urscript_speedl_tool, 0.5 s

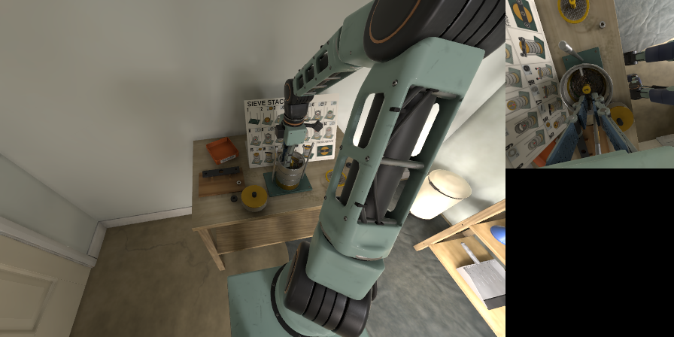R 127 544 497, 0 100 -1, 19 -1 -98, 13. Base. Head -10 50. Camera 692, 0 77 64, 100 0 0

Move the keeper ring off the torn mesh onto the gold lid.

speedl(in_tool([-0.001, -0.001, 0.001, 0.00, 0.00, 0.00]), a=5)
rq_move(255)
set_base([0.000, 0.000, 0.000])
set_head([0.00, 0.00])
